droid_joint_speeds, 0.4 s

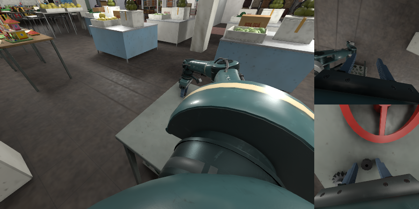R joints 51 79 -69 42 -81 73 -43, 323 -730 816, 0 0 -100, -6 100 0, 52. L joints 89 88 -60 124 107 -114 -49, 299 381 1077, 0 1 -100, 100 2 0, 60. Torso joints 374. Base. Head -54 41. Camera 78 -68 1309, 44 -61 -66, -81 -58 0

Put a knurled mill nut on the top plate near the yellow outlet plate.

[0.00, 0.00, 0.00, 0.00, 0.01, 0.00, -0.01, 0.92, 0.00, 0.00, 0.00, 0.00, 0.00, 0.00, 0.00, 0.45, 0.000, 0.000, 0.000, 0.000, 0.00, 0.00]
